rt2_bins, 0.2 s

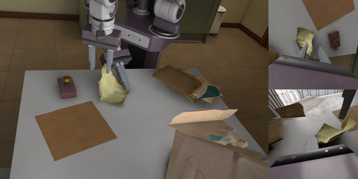R 400 211 17, 39 74 -55, 88 -47 0, 0. L 477 138 108, -11 -3 -99, 34 -94 -1, 44. Camera 1051 522 559, -73 -31 -61, -49 86 16

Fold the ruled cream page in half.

0 128 128 128 128 128 128 255 129 133 114 124 135 134 152
